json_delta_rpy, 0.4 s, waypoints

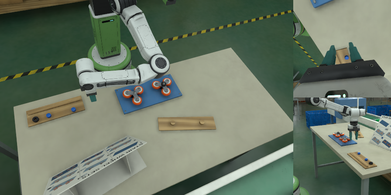R 602 -268 112, 0 1 -100, 99 -12 0, 43. Base. Camera 1209 -295 1041, -45 27 -85, 39 92 8

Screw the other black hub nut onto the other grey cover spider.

{"arm": {"position": {"x": -9.6, "y": -153.5, "z": -0.2}, "rotation": {"roll": -0.1, "pitch": -0.5, "yaw": 21.9}}, "base": {"forward": 0.0, "left": 0.2, "turn_left": 0.0}}
